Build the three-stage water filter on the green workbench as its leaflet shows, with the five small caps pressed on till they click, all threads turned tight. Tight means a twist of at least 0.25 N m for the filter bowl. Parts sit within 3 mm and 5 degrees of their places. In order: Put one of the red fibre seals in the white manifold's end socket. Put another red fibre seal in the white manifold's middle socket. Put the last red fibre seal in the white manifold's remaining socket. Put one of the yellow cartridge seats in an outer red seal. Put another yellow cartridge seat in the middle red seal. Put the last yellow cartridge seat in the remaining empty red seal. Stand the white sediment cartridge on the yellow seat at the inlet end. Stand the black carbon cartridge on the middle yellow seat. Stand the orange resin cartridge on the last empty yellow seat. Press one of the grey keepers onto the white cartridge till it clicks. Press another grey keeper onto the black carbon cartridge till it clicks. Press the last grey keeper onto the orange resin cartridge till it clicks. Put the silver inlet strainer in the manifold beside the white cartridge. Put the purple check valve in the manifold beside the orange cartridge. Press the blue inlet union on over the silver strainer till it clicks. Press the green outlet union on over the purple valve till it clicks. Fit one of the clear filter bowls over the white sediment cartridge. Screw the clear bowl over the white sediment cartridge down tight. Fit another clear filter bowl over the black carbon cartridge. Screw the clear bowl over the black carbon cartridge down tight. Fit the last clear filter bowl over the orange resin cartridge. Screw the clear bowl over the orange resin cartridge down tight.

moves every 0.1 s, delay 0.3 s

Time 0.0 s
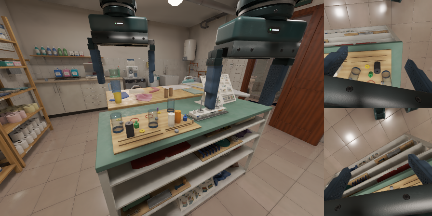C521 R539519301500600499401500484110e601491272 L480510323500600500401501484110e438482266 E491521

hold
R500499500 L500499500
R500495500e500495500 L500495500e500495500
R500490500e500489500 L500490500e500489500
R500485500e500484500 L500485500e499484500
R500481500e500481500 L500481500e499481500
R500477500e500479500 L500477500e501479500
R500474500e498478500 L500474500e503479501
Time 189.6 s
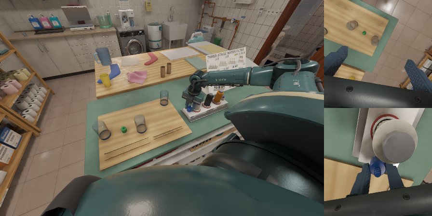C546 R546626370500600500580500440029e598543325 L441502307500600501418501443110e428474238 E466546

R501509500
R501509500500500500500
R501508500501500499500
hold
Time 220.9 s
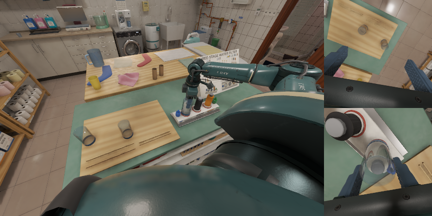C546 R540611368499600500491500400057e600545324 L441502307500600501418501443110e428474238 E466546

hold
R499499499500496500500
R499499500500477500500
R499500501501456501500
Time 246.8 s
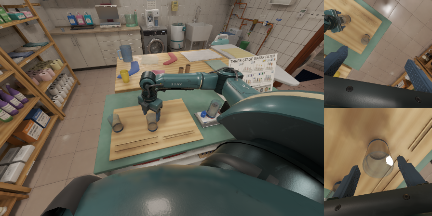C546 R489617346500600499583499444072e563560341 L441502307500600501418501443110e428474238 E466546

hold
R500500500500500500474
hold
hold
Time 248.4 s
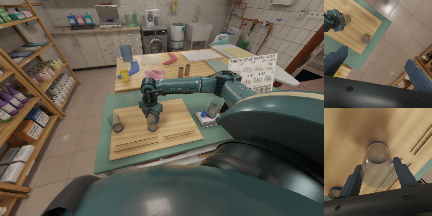C546 R489620346500600499583499444057e563560341 L441502307500600501418500443110e428474238 E466546

R512448503500493500500
R521451505500488500500
R529456507500484500500
R538464508500482500500
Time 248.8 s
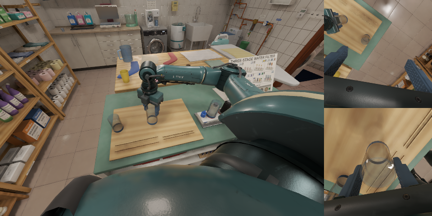C546 R491599346500600499585500447057e565552342 L441502307500600501418501443110e428474238 E466546

R545473510500482500500
R550482511500483500500
R553489512501483500500
R554494512501483500500
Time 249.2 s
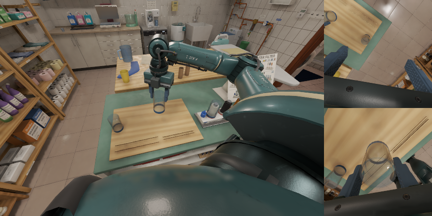C546 R502583349500600499594500466057e574546340 L441502307500600501418501443110e428474238 E466546

R554496512500484500500
R554496512500484500500
R554496512500484500500
R554495512501484500500
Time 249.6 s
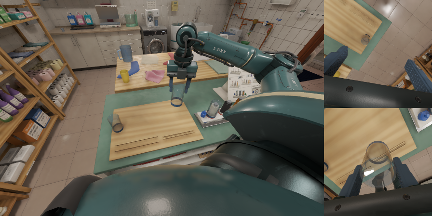C546 R525577353499600500600501491057e593542330 L441502307500600501418501443110e428474238 E466546

R554496513501483500500
R554496512500483499500
R554496512500484499500e516495476
R554497512501484500500e514497476
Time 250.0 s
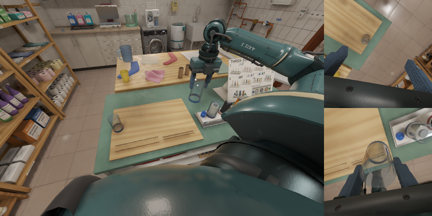C546 R548575358499600499599501514057e607538316 L441502307500600501418501443110e428474238 E466546

R554498512501484500500e511498480
R554501512500483499500
R553506512500483499500
R548515510501483500500
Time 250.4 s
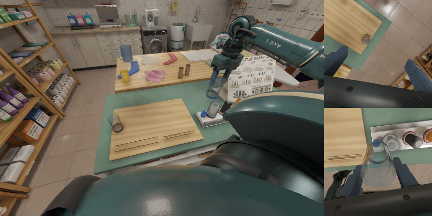C546 R574574363499600499591501540057e615535303 L441502307500600501418501443110e428473238 E466546

R541522508501484500500
R526524505500488499500
R512522502500492499500
R503513501
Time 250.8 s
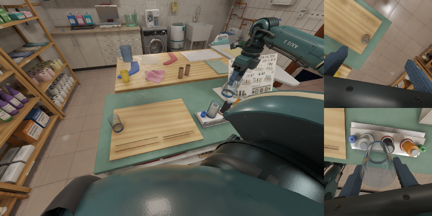C546 R593577367499600499581502559057e617534298 L441502307500600501418501443110e428474238 E466546

hold
hold
hold
R499511498
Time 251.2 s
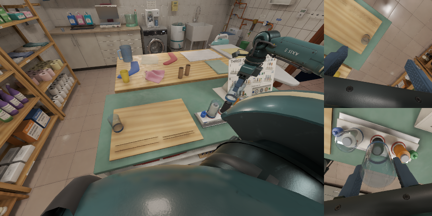C546 R601586369499600499572501569057e617534297 L441502307500600501418501443110e428474238 E466546

R499523497
R500530498501500500500e501504499
R500531499
R500532500
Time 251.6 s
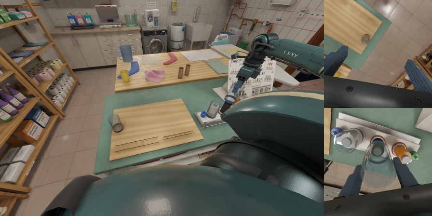C546 R600589368499600499572501569057e617534297 L441502307500600501418501443110e428474238 E466546

R500532500
R500526500
R500518500
R500511499
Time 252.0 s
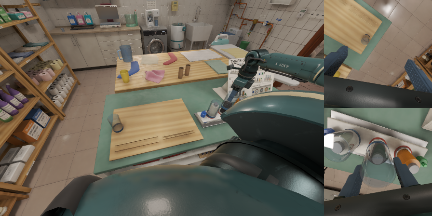C546 R601604368499600499572501569057e617534298 L441502307500600501418501443110e428474238 E466546

R500507499
hold
R500501500
hold
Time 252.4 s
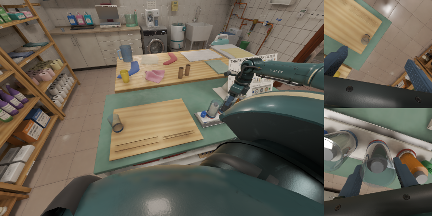C546 R600610368499600500572501569057e617535299 L441502307500600501418500443110e428474238 E466546

hold
R501500500500503500500
R501500500499519500500
R501501500499537500500
R501502500499546500500
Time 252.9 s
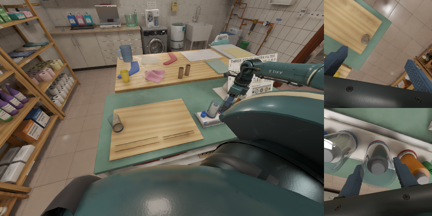C546 R600610368499600500572501569057e617535299 L441502307500600501418501443110e428474238 E466546

R501502499499549500500
R501502499499549500500
R501501499499548500500
R501501499499548500500
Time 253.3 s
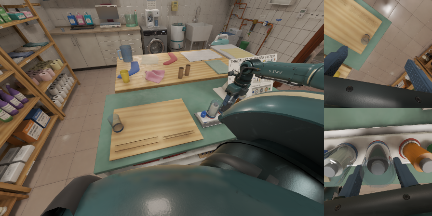C546 R600611368500600500595500531057e617534299 L441502307500600501418501443110e428474238 E466546

R501501499499549501500
R502502499499549501500
R502501499499548501500
R502501499499548501500
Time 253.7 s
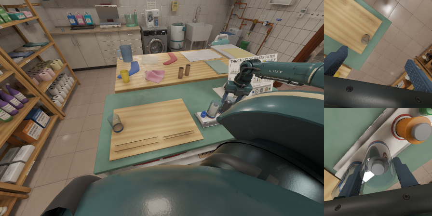C546 R600610368500600500593500462057e617533299 L441502307500600501418501443110e428474238 E466546

R502501499499549501500
R502501499499549501500
R502501499499548501500
R502501499499548500500
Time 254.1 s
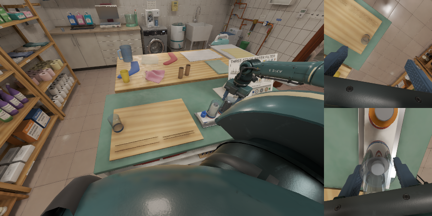C546 R600610368500600500546500411057e616532300 L441502307500600501418501443110e428474238 E466546

R502502498499549500500
R502502498499549500500
R502501498499539501500
R502501498499521501500
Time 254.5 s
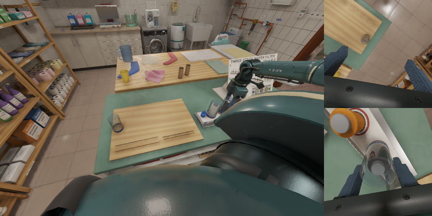C546 R600611368500600500477500403057e616531300 L441502307500600501418501443110e428474238 E466546

hold
hold
R501501499
R500501500499500501510
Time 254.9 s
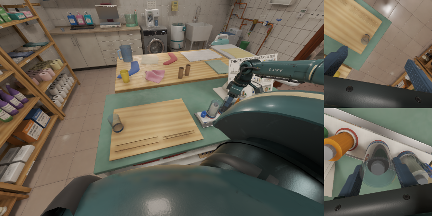C546 R600611368500600500431500428057e616530300 L441502307500600501418501443110e428474238 E466546

R499501500499500501509
R499501500
hold
R499500500500497500500
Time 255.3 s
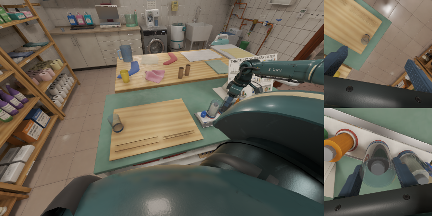C546 R600611369500600500430500429066e616531301 L441502307500600501418501443110e428474238 E466546

R499500500500478500500
R500500500500457500500
R500500500500447500500e501504499
R500500500501445500500
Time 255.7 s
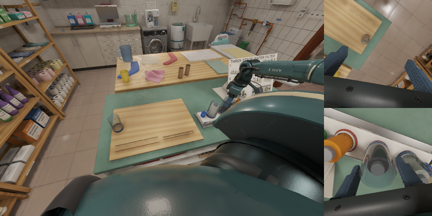C546 R600611368500600499431499427066e616531301 L441502307500600501418501443110e428474238 E466546

R500500501501445500500
R501500500500445500500
R500500500500445500500
R499500500501445500500
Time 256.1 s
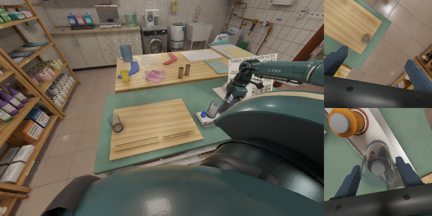C546 R600611369500600499495499400066e616532301 L441502307500600501418500443110e428474238 E466546

R499500500501445500500e501504499
R500500500500445500500
R500500500500445500500
R501500500501445500500
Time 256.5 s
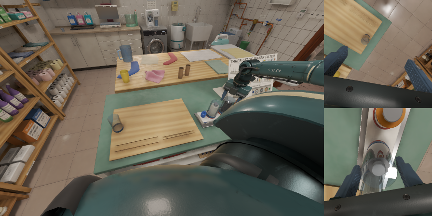C546 R600611369500600499569500428066e616531301 L441502307500600501418500443110e428474238 E466546

R500500500501445500500
R500500500500446500500
R500500500500445500500
R500500500500445500500e501504499
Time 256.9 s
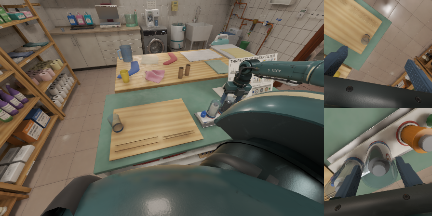C546 R600611368500600499600500501066e616532300 L441502307500600501418501443110e428474238 E466546

R500500500500445500500
R500500500501445501500
R500500500500445500500
R500500500500446500500
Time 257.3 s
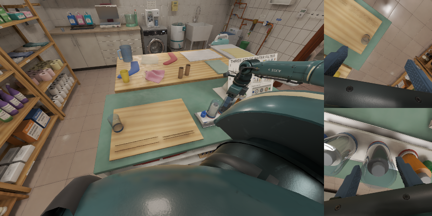C546 R600611368500600499568501574066e616532300 L441502307500600501418500443110e428474238 E466546

R500500500500446500500
R500500500501445500500
R500500500501445500500e501503499
R500500500500445500500
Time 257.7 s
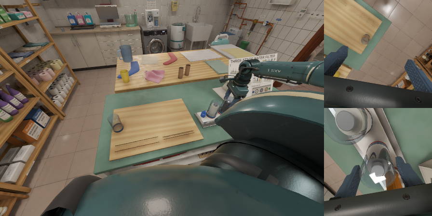C546 R600611368500600499483501599066e616532301 L441502307500600501418500443110e428474238 E466546

R500500501500445500500
R500500500500449500500
R500500500500468500500
R500500500500488500500
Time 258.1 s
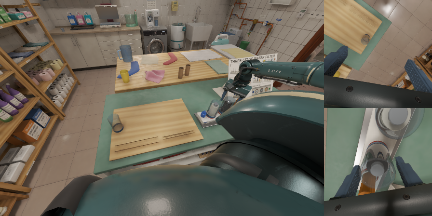C546 R600611368500600500423500564066e616533300 L441502307500600501418501443110e428474238 E466546

hold
R500500500500500500485
hold
hold
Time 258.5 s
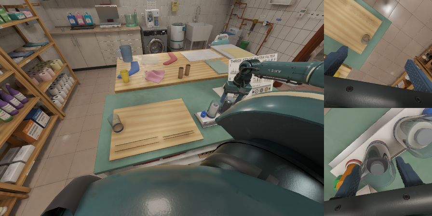C546 R600611369500600499402500519066e616533300 L441502307500600501418501443110e428474238 E466546

hold
R499500500500504500500
R499500500500523500493
R499500500500543500500e501502498
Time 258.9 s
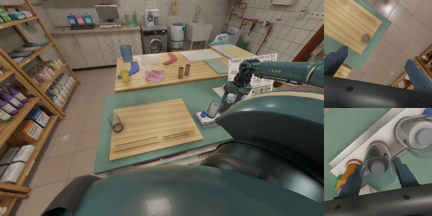C546 R600611369500600499402500519058e616533300 L441502307500600501418500443110e428474238 E466546

R499500500500553500500
R498500500500555500500
R498500500499556501500
R498500500499556501500
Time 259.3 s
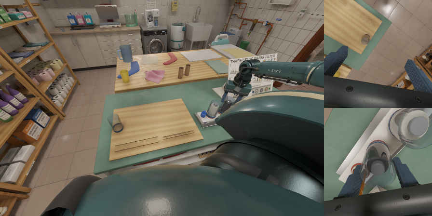C546 R600611369500600500413500549058e616533300 L441502307500600501418500443110e428474238 E466546

R498500500500555500500
R498499501499555500500e500501500
R498499501499556500500
R498499501499556500500
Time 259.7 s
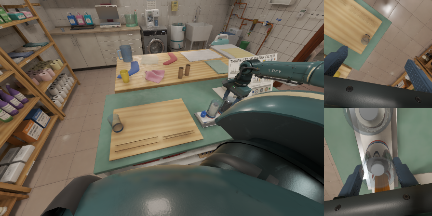C546 R600611368500600499476500597058e616532300 L441502307500600501418500443110e428474238 E466546

R498499501499556500500
R498499501499555501500
R498499502499555501500e500504501
R498499502499556501500
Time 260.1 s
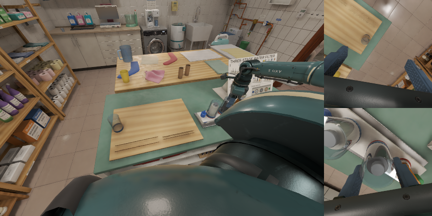C546 R600611368500600500554500584058e616532300 L441502307500600501418500443110e428474238 E466546

R498499502500556501500
R498499502500556501500
R499499502500556501500
R499499502500556501500
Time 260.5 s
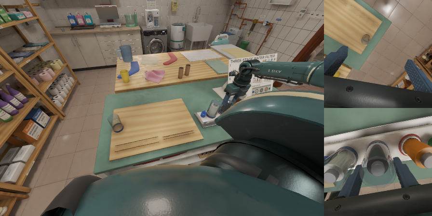C546 R600611368501600499600499508058e616532301 L441502307500600501418501443110e428474238 E466546

R499499502500555501500
R499499502500555501500e500502501
R500499502500556501500
R500499501500556501500
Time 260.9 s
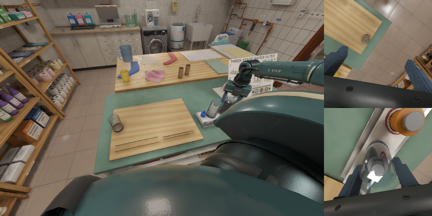C546 R600611368501600499581499441058e616531301 L441502307500600501418501443110e428474238 E466546

R500499501500556500500
R500499501500556500500
R500498501500555500500e500502501
R500498500499551500500
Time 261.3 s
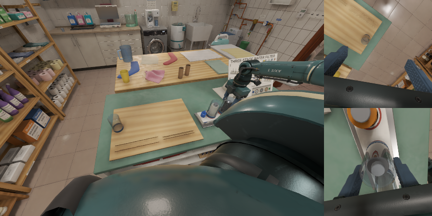C546 R600611368500600499512499401058e616531301 L441502307500600501418500443110e428474238 E466546

R500498500500532500500
R500498500500512500500
hold
hold
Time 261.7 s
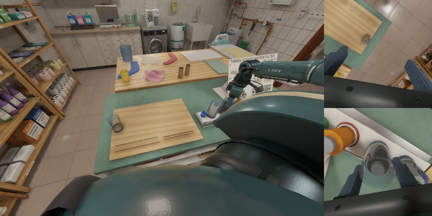C546 R600611368500600500437500422058e615531301 L441502307500600501418500443110e428474238 E466546

hold
hold
R500497500
hold
R500496500
hold
hold
R500499500
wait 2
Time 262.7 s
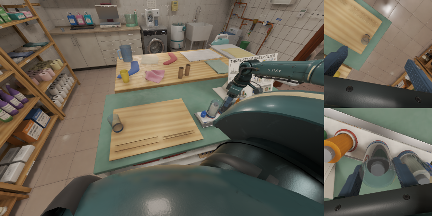C546 R600611368500600500430500429058e615531300 L441502307500600500418500443110e428474238 E466546

hold
R500500500
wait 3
R500500500500500500510
R500500500500500500509
hold
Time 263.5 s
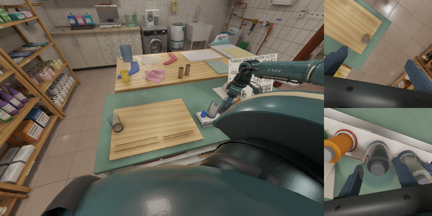C546 R600611369500600500429500429058e615531301 L441502307500600501418501443110e428474238 E466546

hold
R500500500500495500500
R500498500500475500500
R500497500500456500500
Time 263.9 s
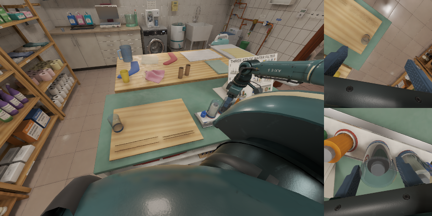C546 R600611369500600500429500429067e616531301 L441502307500600501418501443110e428474238 E466546

R500498499500447500500
R500499500500445500500
R500499500500445500500
R500500500500445500500e501504499
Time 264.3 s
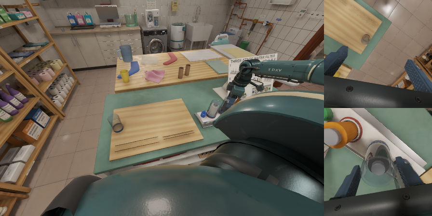C546 R600610369500600500476500403067e616531301 L441502307500600501418501443110e428474238 E466546

R500500500500445500500
R500500500501445500500
R501500500501445500500
R500500500500445500500
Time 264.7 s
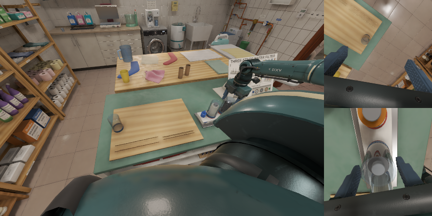C546 R600610369500600499546499411067e616531301 L441502307500600501418501443110e428474238 E466546

R500500500500445500500
R500500500500445500500e501504499
R500500500500445500500
R500500500501445500500
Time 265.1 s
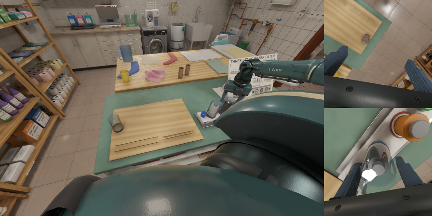C546 R600610369500600499596500473067e616531301 L441502307500600501418500443110e428474238 E466546

R500500500501445500500
R500500500500445500500
R500500500500445500500
R500500500500445500500e501504499
